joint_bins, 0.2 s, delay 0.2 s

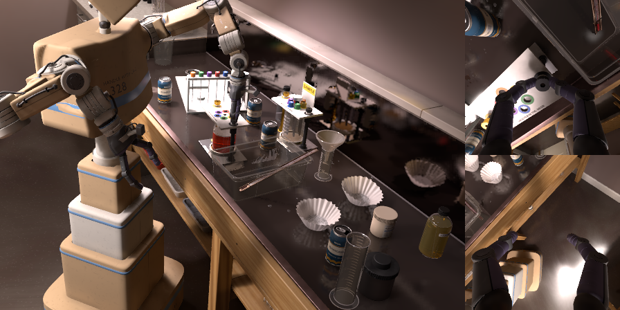R joints 102 80 -70 118 -84 4 -139, 415 -420 308, 54 17 -82, 3 -98 -18, 84, tips 0 -51 146, 0 50 146. L joints 121 19 -127 94 -62 26 -102, 430 219 196, 0 0 -100, 11 -99 0, 16, tips 0 17 145, 0 -16 146. Torso joints 568. Base. Camera 1007 -1440 1059, -28 82 -50, 93 36 7

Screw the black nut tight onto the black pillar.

128 128 128 128 128 128 128 171 128 128 128 128 128 128 128 128 128 128 128 128 128 15 128 147 137 128 101 143 128 128 128 128
